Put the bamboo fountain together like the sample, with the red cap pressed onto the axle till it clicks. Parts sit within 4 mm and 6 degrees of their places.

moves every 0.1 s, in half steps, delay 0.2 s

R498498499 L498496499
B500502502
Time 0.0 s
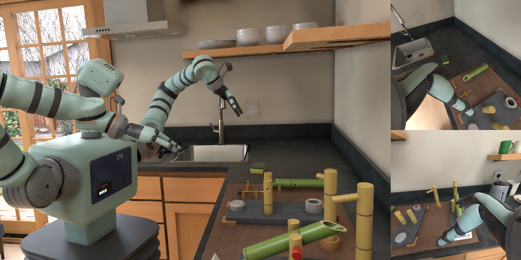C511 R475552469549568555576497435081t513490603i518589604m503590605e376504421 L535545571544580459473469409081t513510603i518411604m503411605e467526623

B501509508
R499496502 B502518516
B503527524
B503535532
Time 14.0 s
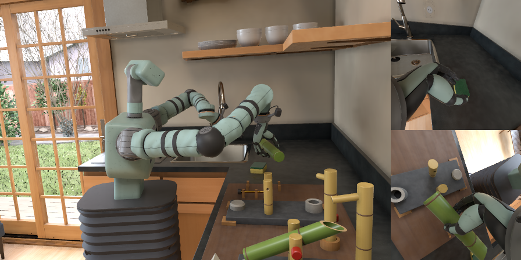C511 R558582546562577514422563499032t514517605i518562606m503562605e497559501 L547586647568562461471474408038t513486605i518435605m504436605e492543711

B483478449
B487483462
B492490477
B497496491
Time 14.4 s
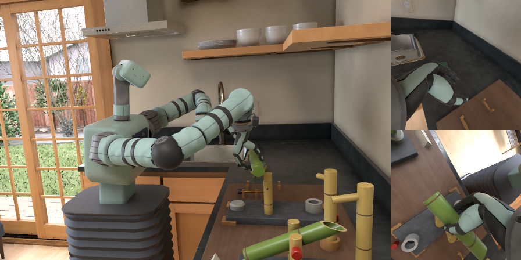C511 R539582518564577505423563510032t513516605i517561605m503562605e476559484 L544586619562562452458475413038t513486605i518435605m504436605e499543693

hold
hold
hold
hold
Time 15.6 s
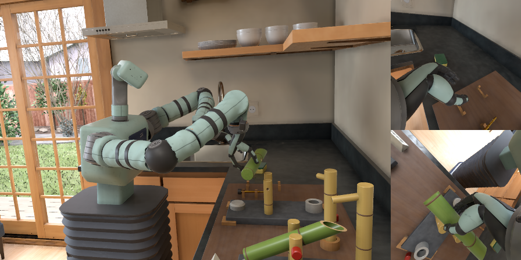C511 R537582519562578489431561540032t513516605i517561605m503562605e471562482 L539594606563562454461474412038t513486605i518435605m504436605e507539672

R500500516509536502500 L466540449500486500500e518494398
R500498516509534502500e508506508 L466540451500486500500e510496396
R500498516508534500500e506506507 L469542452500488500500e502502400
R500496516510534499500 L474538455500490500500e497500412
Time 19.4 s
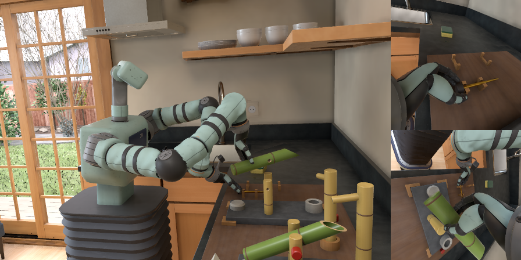C511 R539584530538585463490544589032t512516604i517561605m503562605e476569488 L534626579571562467479474406027t513480605i518440605m504441605e509546622

Lt500495500i500505500m500505500
Lt500495500i500505500m500505500
Lt500501500i500503500m500500499
Lt500495498i500502499m500501499
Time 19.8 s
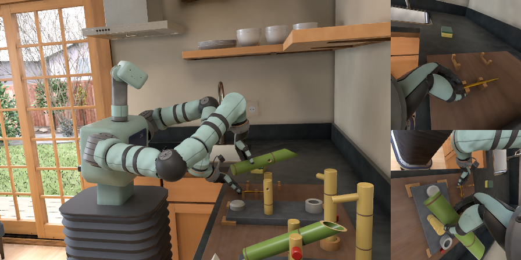C511 R539584530538585463490544589032t512516604i517561605m503562605e476569488 L534626579571562467479474406019t513477605i518445605m504445606e509546622

Lt500490497i500504498m500502498
Lt501486496i500506498m500504499
Lt501488497
L498496501t501489497
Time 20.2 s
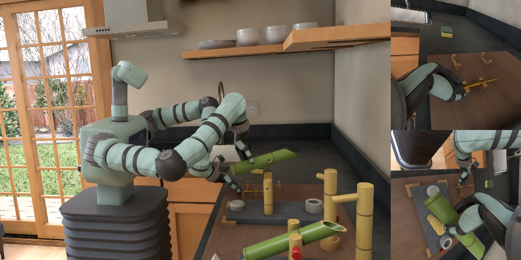C511 R539584530538585463490544589032t512516604i517561605m503562605e476569488 L534626579571562467479474406017t513476605i518446605m503446605e509546622

L499488502m500505498
L499478502
L499466502
L498458501
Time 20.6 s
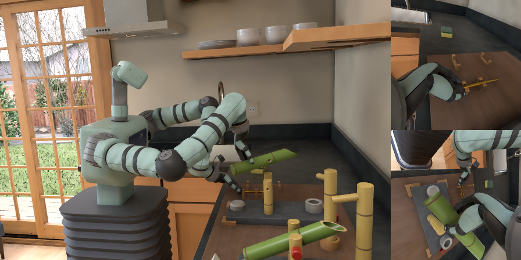C511 R539584530538585463490544589032t512516604i517561605m503562605e476569488 L534626579571562467479474406016t513475604i518446605m503446605e509545622

L498458501
L499466502
L499478502
L499486502
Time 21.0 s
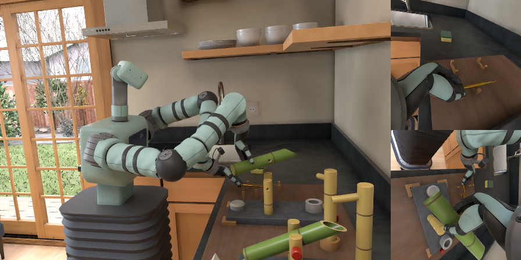C511 R538584530538585463490544589032t512516604i517561605m503562605e476569488 L534617579571562467479474406016t513475604i518447605m503446605e508538624

hold
hold
hold
R497496505501506496500 L505476503500508500500
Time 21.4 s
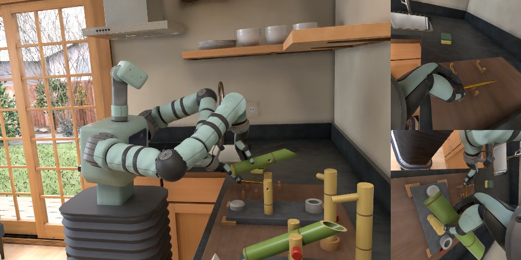C511 R539584530538585463490544589032t512516604i517561605m503562605e476569488 L534615579571562467479474406016t513475604i518447605m503446605e507537625

R498496509502512493500 L513454503498516501500
R499496513502516491500 L524448504498524499500
R500496516502516491500e498502501 L533452506498532499500
R501496518502514491500e501498502 L535456505498536499500
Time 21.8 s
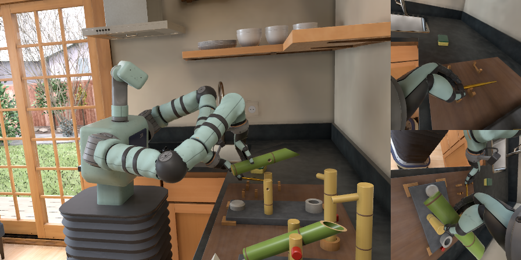C511 R539584531539584461497543590032t512516604i517561605m503562605e476571488 L537609579568562461471473408016t513475604i518447605m503446605e507532631

R499496519502514491500e501500502 L534460503498536499500
R498500517502514493500e503504503 L532464504498536499500
R500502515502514493500e503504503 L532462504498536499500
R501510512502514491500e500508500 L532464504498536499500
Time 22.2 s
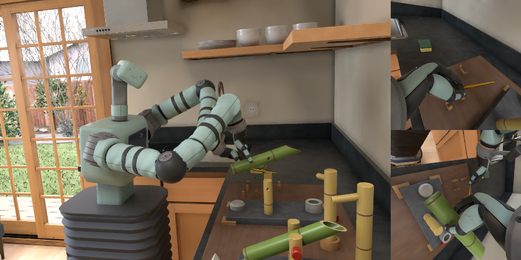C511 R539584534539582458509542590032t513516604i517561605m503562605e476571488 L543601579557561445451472418016t513475604i518447605m503446605e507528642

R498516509502514491500e495512497 L530466504497536497500
R497520505502514491500e492512492 L530468502497536497500
R497524505502514491500t502513498i500492499e492510492 L530468502498536499500
R499532502502514493500e491512490 L532472504498536499500
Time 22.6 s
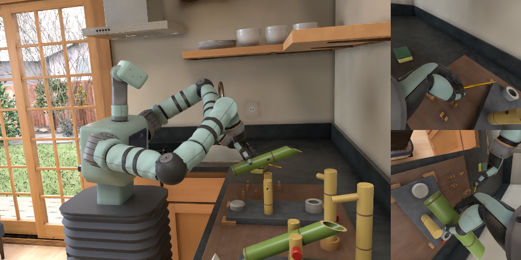C511 R540586536539580455521540589032t513516604i517561605m503562605e476572488 L550594579541559431430472435016t513475604i518447605m503446605e506528657

R499534502504514493500e491512490 L534472503498536499500
R499538502502510493500e491510490 L536474503498536499500
R498536501e492508492 L536478505498536499500
R496532499499502498500e495512495 L536490509498536499500
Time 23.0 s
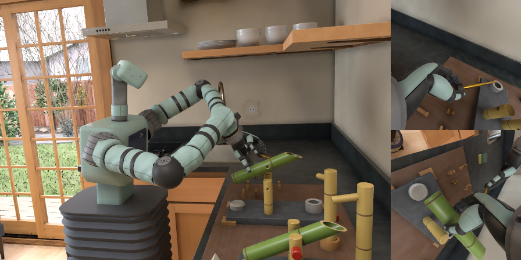C511 R540595537539579452534536587032t514517605i517562606m503562605e473575485 L558588579518558421413472459016t513475604i518447605m503446605e504530669

R496530499e496518499 L534506512498536499500
R498526501 L526522512498534499500e511524501
R498524501 L515534510497534497500
R498520501 L507544511497536497500
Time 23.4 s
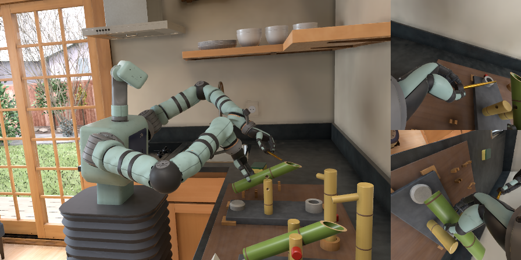C511 R540602537539578451536536586032t514517605i517562606m503562605e472578484 L565588581496557418405472485016t513475604i518447605m503446605e505533671

R498514501 L501548510498536499500
R497510503 L493548504498532499500
R496506501 L488542495498528499500
R496502499 L488524485498518499500t500490497i499507498m501504499
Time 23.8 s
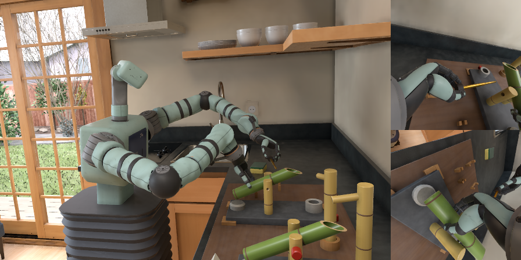C511 R540607537539578451536536586032t514517605i517562606m503562605e471580484 L567598583476556421404473510016t513475604i518447605m503446605e509552676

R498500499t500512497m500495498 L490508478
R498500499 L491500482500502500500
L493498489
hold
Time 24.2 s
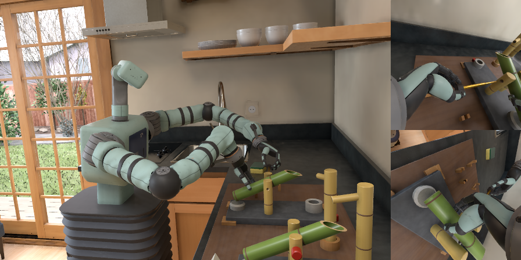C511 R540608537539578451536536586032t514517605i517562606m503562605e471581484 L565603581468555423406474521016t513475604i518447605m504446605e510558675

L498496499
hold
hold
hold
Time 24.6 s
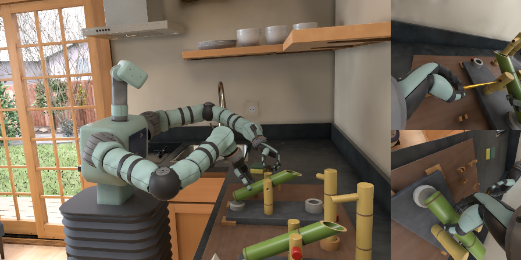C511 R540609537539578451536536586032t514516604i517561606m503561605e471581484 L565603579467555423406473521016t513475604i517447605m504446605e511558674

hold
R498498499 L496496499
hold
R498496499
R496496499t499512498
hold
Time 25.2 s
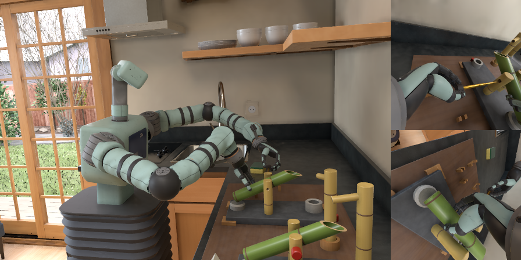C511 R540609537539578451536536586032t514516604i517561606m503561605e471581484 L565603579467555423406473521016t513475604i517447605m504446605e511557674

hold
R498496501501500502500 L495496497499498498500
L492494494
R498496499503498503500 L494494493
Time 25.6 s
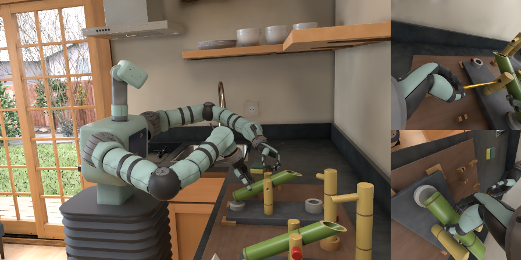C511 R540609537538579451535536586032t512516604i517561606m503561605e471581484 L565603579468555423406474520016t513475604i517447605m504446605e511557674

R498496499 L494496493
R498496501501498502500 L494496491
R498496501501498502500 L496496491
L495496489
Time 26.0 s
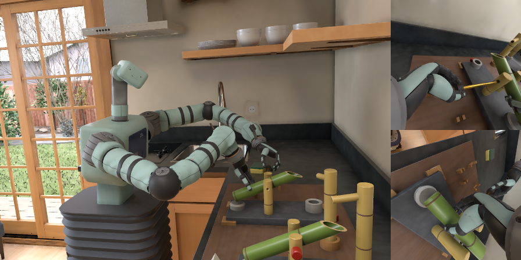C511 R540609537537580453533536587032t512516604i517561606m503561605e471581484 L564603577468555423406474520016t513475604i517447605m504446605e511556673

L494496485t502490497
L492496484
L492496484
L492496479
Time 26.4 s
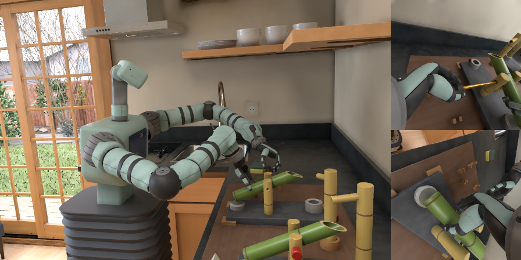C511 R540609537537580453533536587032t512516604i517561606m503561605e471581484 L564603574468555423406474520016t513475604i517447605m504446605e511556671

L491496473
L490496470
L489496468e506486467
L489496468e505484465
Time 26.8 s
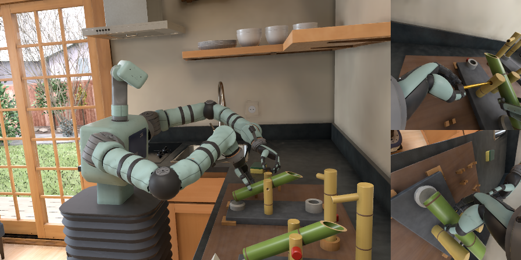C511 R540609537537580453533536587032t512516604i517561606m503561605e471581484 L562603569468555423406474520016t514475604i517447605m504446605e512555668

L490496470e506492467
L490498470e505500472
L490496470499498498500e505500472
L490498472e506498467
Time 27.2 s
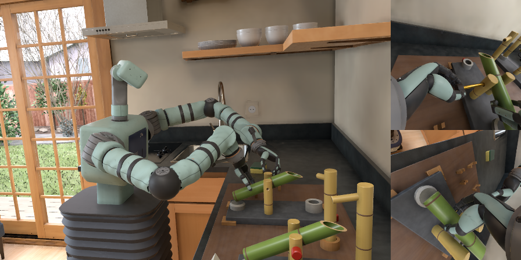C511 R540609536537580453533536587032t512516604i517561606m503561605e471581484 L561603561468555423406474520016t514475604i517447605m504446605e514551660

Rt501513497m500496499 L488496470
L488496470
L490496470
L490496470
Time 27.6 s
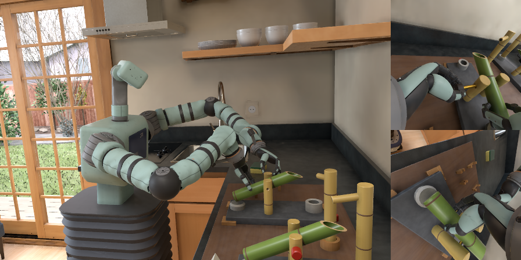C511 R540609536537580453533536587032t512516604i517561606m503561605e471581484 L559603555469555422405475520016t514475604i517447605m504446605e514550655

L488496472
L492496477
L493496483
L493496489
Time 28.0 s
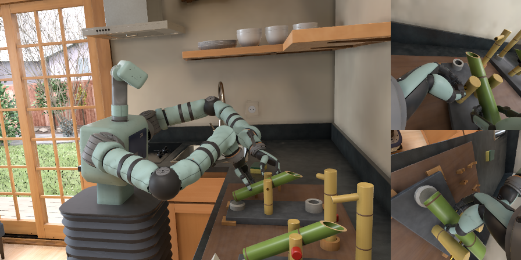C511 R540609536537580453533536587032t513516604i517561606m503561605e471581484 L558603548469555422405475520016t514475604i517447605m504446605e514548648

hold
L496496499500500500500
hold
hold
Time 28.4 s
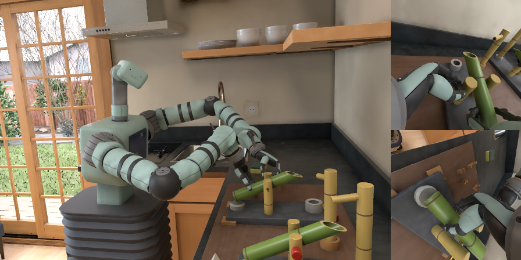C511 R540609537537580453533536587032t513516604i517561606m503561605e471581484 L557603547469555423405475520016t513475604i517447605m504446605e514548646

R498498499499500498500
R498500499499500496500t501509499i500494499m500497500 Lt500492498i500505498m500503499
Rt500503500i500498500m500499500 Lt500497500i500502500m500501500
Rt500499500i500501500m500501500 Lt500501500i500499500m500499500
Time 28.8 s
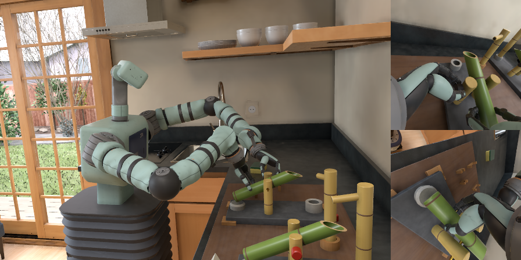C511 R540609536538580453533536587032t513516604i517561606m503562605e470581484 L557603547469555423405475520016t513475604i517447605m504446605e514548646

Rt500499500i500501500 Lt501501500i500498500m500499500
Rt500498500i500502500m500502500 Lt501502500i500498500m500498500
Rt500498500i500502500m500503500 Lt501502500i500497500m500498500
Rt500495500i500506500m500505500 L496498501t500504500i500495500m500495500
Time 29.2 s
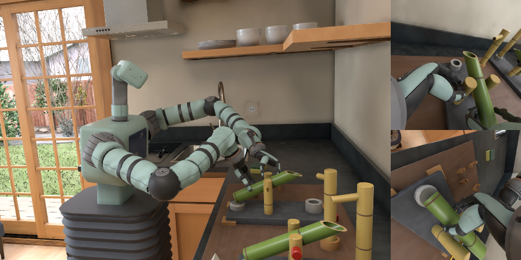C511 R540609536538580453533535587036t513514604i518563606m503563605e470581484 L557603547469555423405475520020t513477605i518445605m504444606e514548646

Rt500497500
Ri500503500 Lm500497500
Lt500502500
R497494503
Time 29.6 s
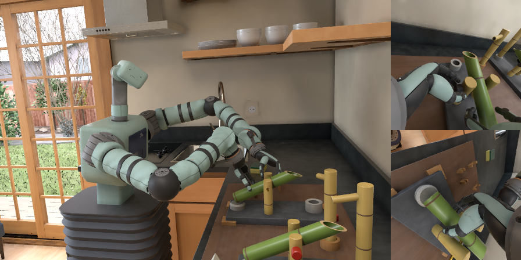C511 R540609536538580453533535587044t512511604i518568606m503568605e470581484 L557603547469555423405475520028t513480605i518441605m504440606e514548646

R490478511500498500500 L496496507
R484462517498494501500 L497496513
R479456506492484502500 L501496518
R478458489488472503500 L501498520
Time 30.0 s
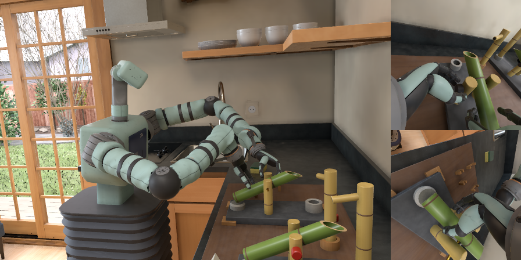C511 R538605538539579453532536588045t512511604i518568606m503568605e471579484 L558603548469555423405475520029t513481605i518440605m504440606e514548647

R480466472487466506500 L501498520
R484474463487466507500 L503496520501498502500
R486478462487466506500 L507494517
R486480464487466506500 L510494514
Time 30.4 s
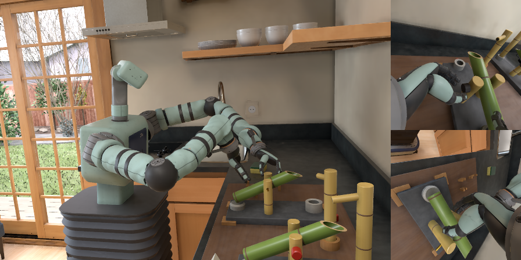C511 R535598533547577456509545589045t512511604i518568606m503568605e468572479 L559603552469555422405474519029t513482605i518440605m504440606e514549651

R487482466487466506500 L512494513501498502500
R489484466487466506500 L515494509501496502500
R487484468487464506500 L518492506501496502500
R487484468487464506500 L521490503501496502500
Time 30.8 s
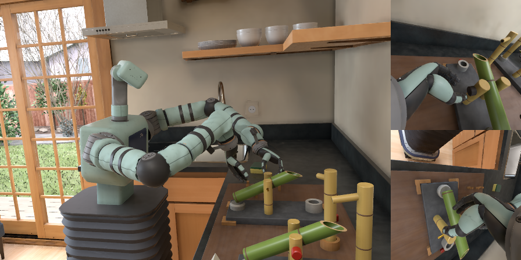C511 R533595526554575462487552584045t512511604i518568606m503568605e465568476 L562602555470555422405473518029t513482605i518440605m504440606e514551653

R489484468487466506500 L523490502499494502500
R490484470485466506500 L525490502499494504500
R488484470485466506500 L528490503501494504500
R488484470487466506500 L527488501501494504500
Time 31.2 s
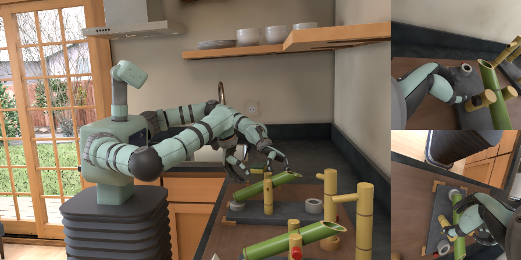C511 R531592518561574471461560570045t512511604i518568606m503568605e461561472 L568601555471554421406470514029t513482605i518440605m504440606e515554651

R490484470487464506500 L527488501499494502500
R490484472487464506500 L525490502499494502500
R490484470487466506500 L523492502501494502500
R490484470485466506500 L521490501501496502500
